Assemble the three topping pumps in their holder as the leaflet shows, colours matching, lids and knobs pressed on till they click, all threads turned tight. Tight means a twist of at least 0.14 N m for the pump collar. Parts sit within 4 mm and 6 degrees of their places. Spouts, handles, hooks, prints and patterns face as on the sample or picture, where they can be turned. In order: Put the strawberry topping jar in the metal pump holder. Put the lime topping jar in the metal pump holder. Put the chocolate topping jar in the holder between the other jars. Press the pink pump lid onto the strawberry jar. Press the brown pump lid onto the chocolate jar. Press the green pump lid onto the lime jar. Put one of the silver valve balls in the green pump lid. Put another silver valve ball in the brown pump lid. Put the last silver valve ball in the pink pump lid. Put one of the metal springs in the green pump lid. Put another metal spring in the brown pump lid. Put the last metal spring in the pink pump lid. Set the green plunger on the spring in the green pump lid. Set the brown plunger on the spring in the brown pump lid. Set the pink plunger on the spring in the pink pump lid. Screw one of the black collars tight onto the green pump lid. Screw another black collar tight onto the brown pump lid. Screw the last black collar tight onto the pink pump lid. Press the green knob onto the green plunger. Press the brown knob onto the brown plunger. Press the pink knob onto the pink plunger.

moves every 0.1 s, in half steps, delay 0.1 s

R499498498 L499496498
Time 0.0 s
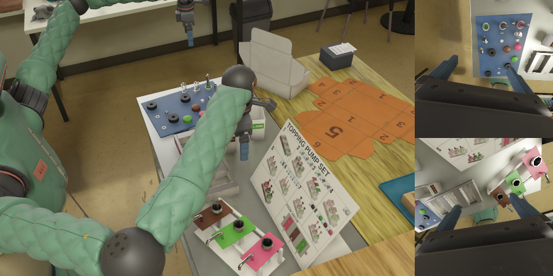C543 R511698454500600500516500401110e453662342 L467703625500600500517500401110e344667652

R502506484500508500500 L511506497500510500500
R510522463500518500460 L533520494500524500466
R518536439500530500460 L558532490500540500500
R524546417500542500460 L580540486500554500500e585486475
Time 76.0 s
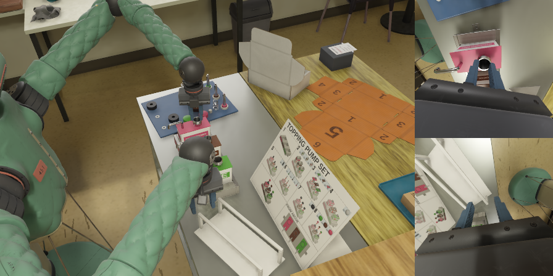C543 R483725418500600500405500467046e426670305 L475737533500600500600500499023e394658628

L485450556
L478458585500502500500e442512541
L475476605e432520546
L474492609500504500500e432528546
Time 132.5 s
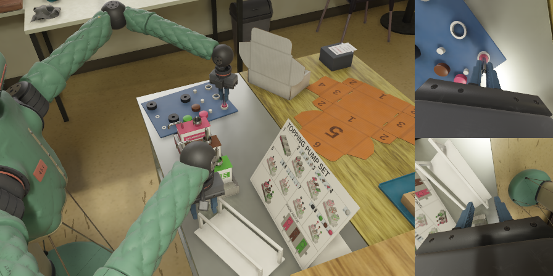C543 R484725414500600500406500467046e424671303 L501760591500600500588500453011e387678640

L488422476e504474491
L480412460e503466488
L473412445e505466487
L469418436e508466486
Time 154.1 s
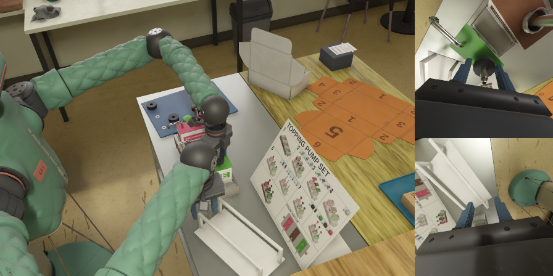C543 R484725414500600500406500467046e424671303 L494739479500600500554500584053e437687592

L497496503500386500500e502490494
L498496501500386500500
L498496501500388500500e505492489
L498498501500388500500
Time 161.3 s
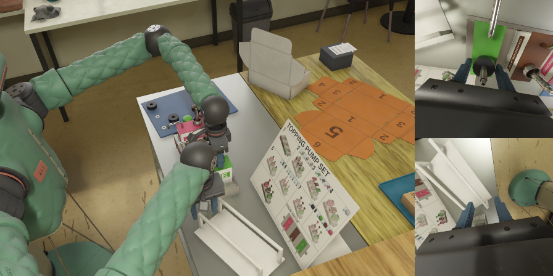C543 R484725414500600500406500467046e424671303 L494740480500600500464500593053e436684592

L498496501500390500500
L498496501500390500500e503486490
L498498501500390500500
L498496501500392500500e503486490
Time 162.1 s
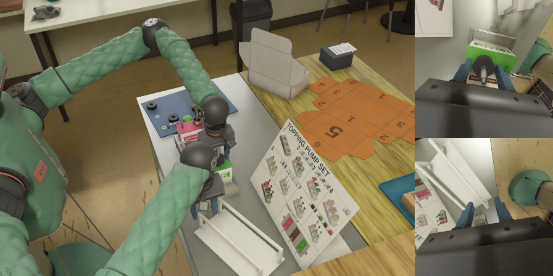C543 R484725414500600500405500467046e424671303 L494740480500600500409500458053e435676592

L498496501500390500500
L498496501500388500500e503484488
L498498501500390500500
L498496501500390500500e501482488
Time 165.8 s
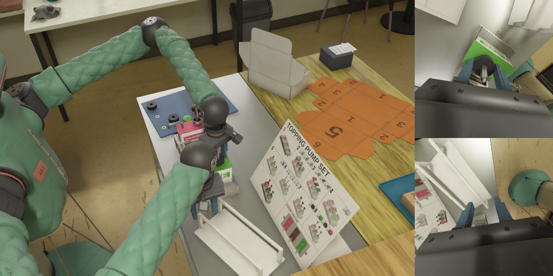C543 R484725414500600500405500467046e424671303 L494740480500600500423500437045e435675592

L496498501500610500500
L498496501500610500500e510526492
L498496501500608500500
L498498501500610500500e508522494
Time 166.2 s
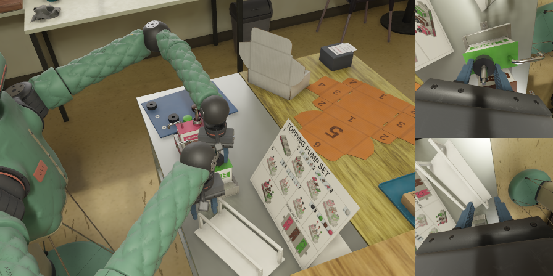C543 R484725414500600500405500467046e424671303 L494740480500600500403500523045e436680592

L498498501500612500500
L498498501500610500500e508522494
L498498501500610500500
L498498501500608500500e508522494
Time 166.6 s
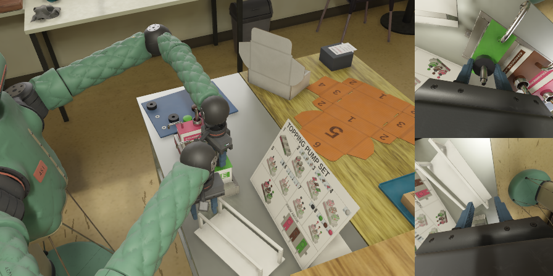C543 R484725414500600500405500467046e424671303 L494740480500600500442500582045e436683592

L498498501500612500500
L498498501500612500500e508522492
L496498501500610500500
L496498501500612500500e505518495
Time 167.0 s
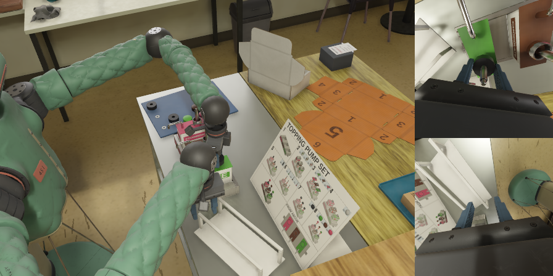C543 R484725414500600500405500467046e424671303 L494740480500600500530500596045e437687593

L498498501500608500508
L498498501500580500500
L498498501500536500500
hold
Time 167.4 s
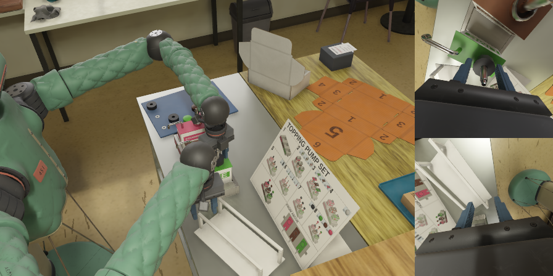C543 R484725414500600500405500467046e424671303 L494740480500600500582500557053e437690592

hold
hold
L498496501501454498500e504498493
L498496501501410498500e501490496
L498496501498390499500
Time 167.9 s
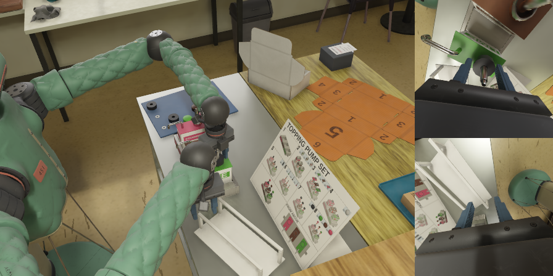C543 R484725414500600500405500467046e424671303 L494740480500600501575500566053e437689592

L498496501498390499500e501492496
L497498503500390500500
L498496501500392500500e504492491
L498496499500390500500
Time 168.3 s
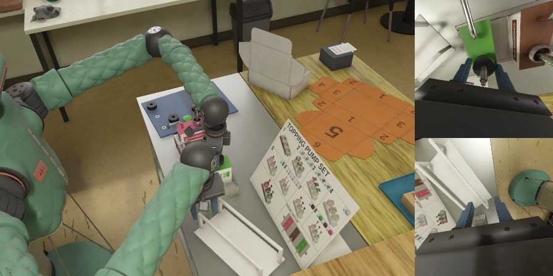C543 R484725414500600500405500467046e424671303 L494740480500600500514500599053e437686593

L498496501500390500500e505492489
L498498501500390500500
L498496501500388500500e502488492
L498496501500390500500
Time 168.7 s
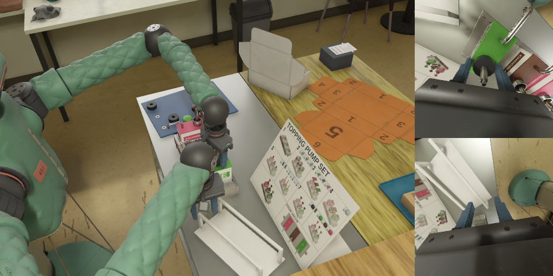C543 R484725414500600500405500467046e424671303 L494740480500600500430500571053e436683592

L497496503500392500500e502488492
L498498501500392500500
L498496501500392500500e502486492
L498498501500390500500
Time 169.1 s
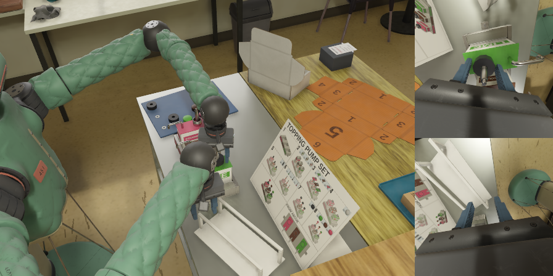C543 R484725414500600500405500467046e424671303 L494740480500600500400500498053e436679592

L498496501500390500500e503486490
L496498501500390500500
L498496501500388500500e503486488
L498496501500390500500
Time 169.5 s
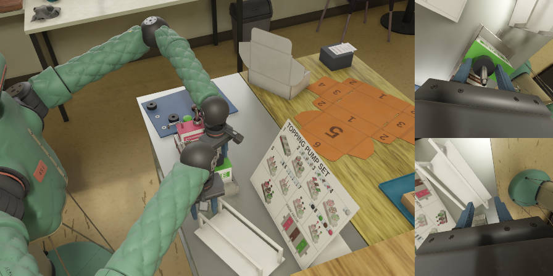C543 R484725414500600500405500467046e424671303 L493740480500600500433500426053e435675591

L498496501500388500500e501482490
L497498503500390500500
L498494501501390498500e501482488
L498498501501390498500
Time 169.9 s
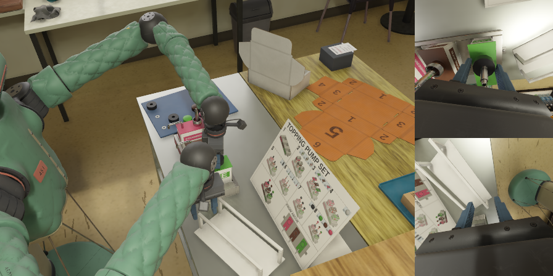C543 R484725414500600500405500467046e424671303 L493740480500600500508500400053e434670590

L498496501500390500500e502480486
L498498501498386499500
L498496501498384499500e500474484
L496496501500384500500
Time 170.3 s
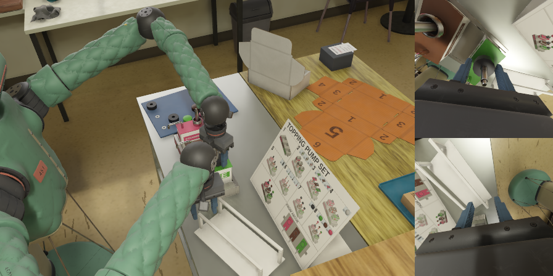C543 R484725414500600500405500467046e424671303 L493740480500600500571500430053e433664589

L496494501500386500489
L498496501500412500500e502484484
L499498502500460500500
hold
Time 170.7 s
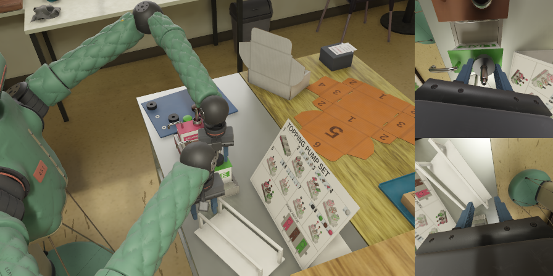C543 R484725414500600500405500467046e424671303 L493740480500600500599500511046e431657587

hold
hold
L497498503500548500500
L497498503500596500500e515542504
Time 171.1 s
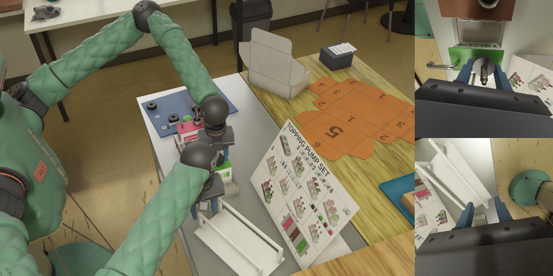C543 R484725414500600500406500467046e424671303 L493740480500600500599500511045e431657587

L497498503500614500500e514538504
L498498501500614500500
L498498501500616500500e514542502
L498498501500612500500
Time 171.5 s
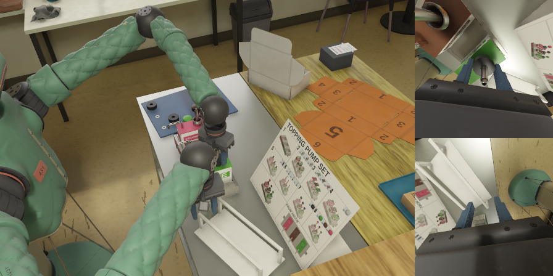C543 R484725414500600500405500467046e424671303 L493740480500600500575500434045e433663589

L498498501500614500500e513536499
L496498501500616500500
L496498501500612500500e511532499
L498498501500610500500
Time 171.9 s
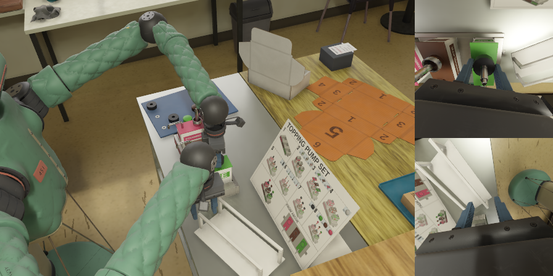C543 R484725414500600500406500467046e424671303 L493740480501600500500500400045e434670591

L498498501500610500500e511532497
L498498501499612502500
L498498501499612502500e509528496
L498498501500610500500
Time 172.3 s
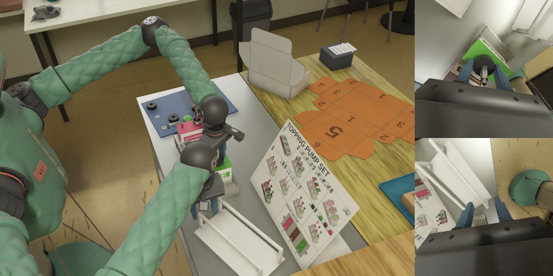C543 R484725414500600500405500467046e424671303 L493740480500600500427500432045e435675592

L498498501500608500500
L498498501500610500500e510528494
L498498501500610500500
L496498501500610500500e510526492
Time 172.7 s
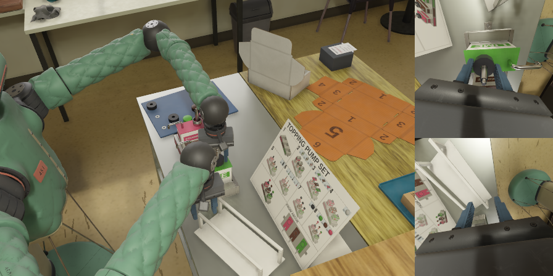C543 R484725414500600500405500467046e424671303 L493740480500600500400500505045e436679592

L496498501500610500500
L496498501500610500500e508522494
L496500501501612502500
L496500501502614501500e508520492
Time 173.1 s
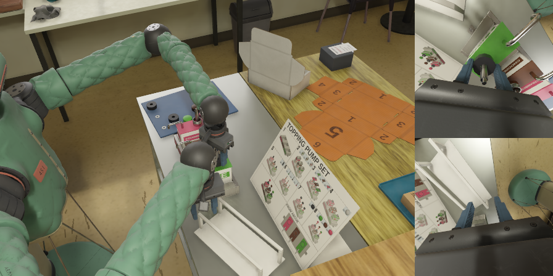C543 R484725414500600500405500467046e424671303 L494740480501600500434501575045e436683593

L496500501502614501500
L495500503500616500500e508522492
L495500503499612502500
L495498503500614500500e509522490
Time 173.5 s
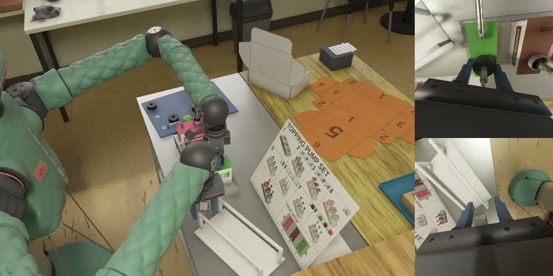C543 R484725414500600500405500467046e424671303 L494740480501600500508500600046e437686593

L495498503502606501500
L498500501502564501500
L498500501500528500500
hold
